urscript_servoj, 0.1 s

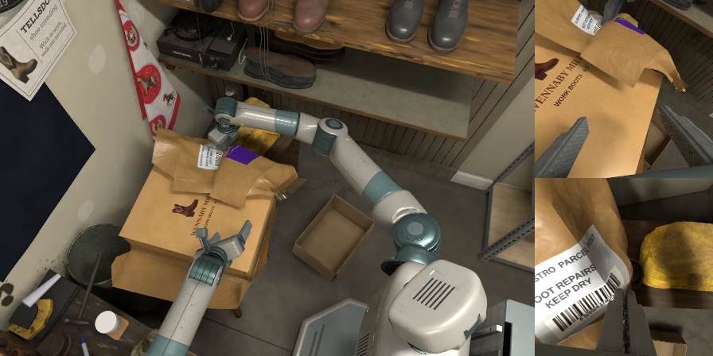R joints 68 48 -56 66 -116 90 -149, 747 -512 782, 18 -5 -98, -33 -94 -1, 3. L joints 103 17 -108 107 92 -27 -137, 558 -171 904, 9 -72 -69, -77 -49 41, 99. Torso joints 578. Camera 290 192 2000, 18 -46 -87, -94 -34 -2
servoj([1.1910, 0.8322, -0.9779, 1.1532, -2.0223, 1.5684, -2.5970]) # right
rq_move(249) # right
servoj([1.8038, 0.3007, -1.8909, 1.8719, 1.6033, -0.4631, -2.3992]) # left
rq_move(57) # left
set_torso([0.578])

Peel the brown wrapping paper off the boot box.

servoj([1.1547, 0.8349, -0.9840, 1.0820, -2.0310, 1.4909, -2.6580]) # right
rq_move(255) # right
servoj([1.7994, 0.2464, -1.8967, 1.7837, 1.5744, -0.4740, -2.5851]) # left
rq_move(47) # left
